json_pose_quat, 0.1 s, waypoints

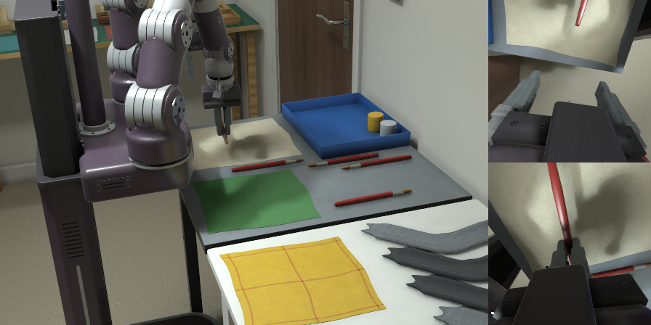R 267 119 64, 1 5 -100, 99 -12 1, 11. L 281 337 145, 0 -26 -97, -100 0 0, 94. Base. Camera -84 -1514 766, 22 87 -43, 96 -26 -5
{"right": {"position": [0.267, 0.119, 0.064], "rotation": [0.015, -0.748, -0.663, -0.021], "gripper": 0.011}, "left": {"position": [0.281, 0.337, 0.145], "rotation": [0.092, 0.702, -0.700, 0.092], "gripper": 0.094}, "base": [0.000, 0.000, 0.000]}

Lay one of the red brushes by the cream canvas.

{"right": {"position": [0.242, 0.139, 0.030], "rotation": [0.021, -0.712, -0.701, -0.022], "gripper": 0.010}, "left": {"position": [0.282, 0.337, 0.144]}}
